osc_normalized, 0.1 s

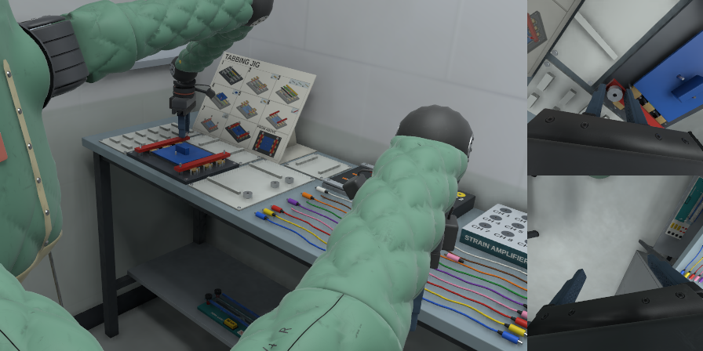R 721 -6 1072, 0 0 -100, 0 100 0, 110. L 74 1053 873, 0 0 -100, 1 -100 0, 33. Base. Camera 636 -672 1500, -15 91 -39, 98 19 5

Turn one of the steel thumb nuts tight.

[0.000, 0.000, 0.000, 0.000, 0.000, 0.000, -1.00, 0.001, 0.003, 0.000, -0.004, -0.001, 0.339, 0.40, 0.000, 0.000, 0.000]
